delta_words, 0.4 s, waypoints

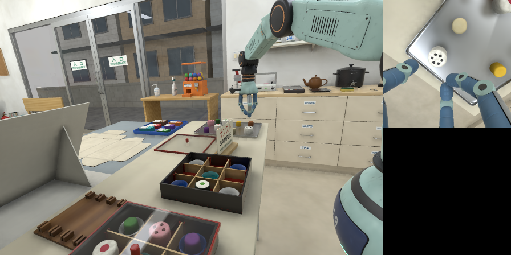R 265 214 953, 0 100 -2, 18 2 98, 29, tips 0 -52 147, 7 3 146, -7 3 146. Base. Camera 320, -2 27 96, 100 7 0

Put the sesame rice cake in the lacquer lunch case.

R down 68 tipaway 1 close 2t500500500i499500499m502500499 B500500500
